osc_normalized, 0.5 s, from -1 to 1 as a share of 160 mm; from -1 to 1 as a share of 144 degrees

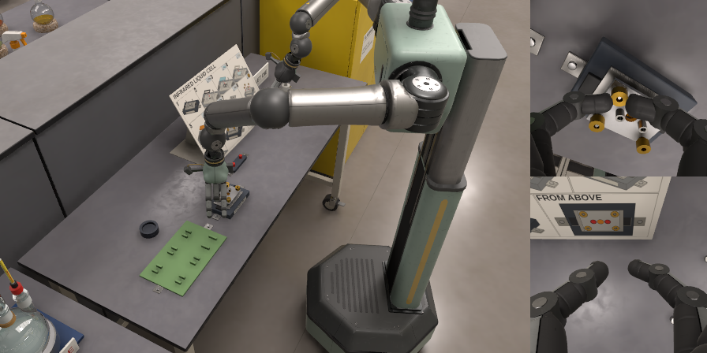R 452 -373 142, 42 -16 -90, -36 -93 0, 17, tips 0 -18 145, 23 103 129, 0 16 146, -23 102 130. L 598 115 52, 0 0 -100, 10 -99 0, 10, tips 0 15 128, 23 -87 140, 0 -12 130, -23 -90 139. Base. Camera 368 1210 1146, 5 -74 -67, -100 -7 0

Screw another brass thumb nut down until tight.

[0.000, 0.000, 0.000, 0.000, 0.000, 0.000, 0.73, 0.000, 0.000, 0.000, 0.000, 0.000, 0.000, 0.000, 0.000, 0.000, 0.000, 0.000, 0.000, 0.003, -0.006, 0.004, 0.000, -0.003, -0.258, 1.00, 0.000, 0.000, 0.000, 0.000, 0.000, 0.000, 0.000, 0.000, 0.000, 0.000, 0.000, 0.000, 0.000, 0.000, 0.000]
